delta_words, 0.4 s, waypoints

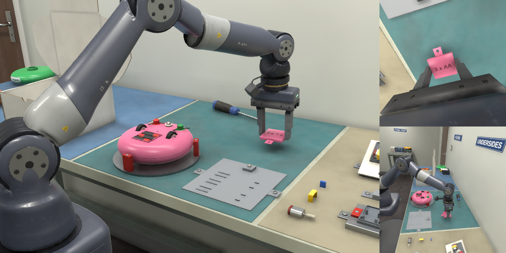R 199 419 1009, 3 100 3, -84 1 54, 59. Base. Camera 464, -2 36 93, 100 5 0

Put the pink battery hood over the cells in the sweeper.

R left 54 up 39 near 8 tipaway 3 ccw 29 tipright 10 close 4 B500500500
